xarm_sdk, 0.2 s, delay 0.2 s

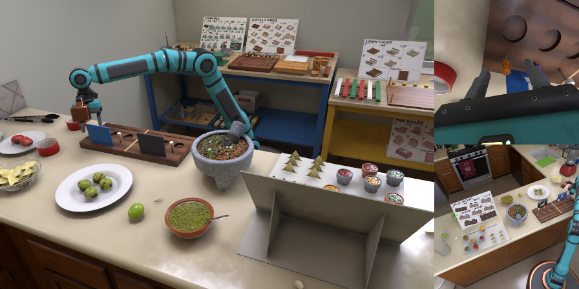R 814 -275 78, 12 16 -98, -79 62 0, 66. Base. Camera 1301 983 738, -60 -59 -54, -68 73 -5
arm.set_servo_cartesian([813.5, -275.5, 77.8, 179.9, 11.6, -128.2])
arm.set_gripper_position(509)
base.move(0.0, 0.0, 0.0)

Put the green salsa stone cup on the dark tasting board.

arm.set_servo_cartesian([796.9, -239.6, 153.6, 180.0, 11.6, -128.2])
base.move(0.0, -0.1, 0.0)
